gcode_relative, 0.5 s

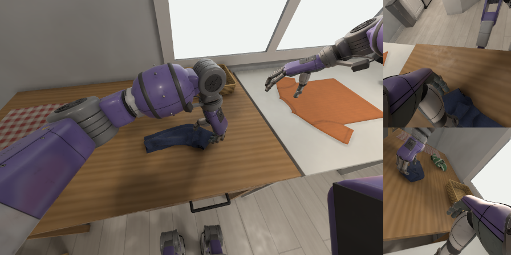R 549 -410 932, 0 0 -100, 51 86 0, 90, tips 15 -6 124, 21 100 125, 4 99 125, -12 100 121. L 425 -81 861, 23 34 -91, 51 75 41, 56, tips 15 -11 124, 21 -82 125, 4 -82 125, -13 -83 122. Base. Head -6 54. Camera 172 -8 1259, 59 -6 -81, -10 -99 0

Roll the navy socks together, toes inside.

T1 G91 G1 X0.0 Y0.0 Z0.0 A0.0 B0.0 C0.0 S90.7
T2 G91 G1 X-0.5 Y-3.2 Z-29.0 A0.2 B-0.3 C-0.8 S56.5
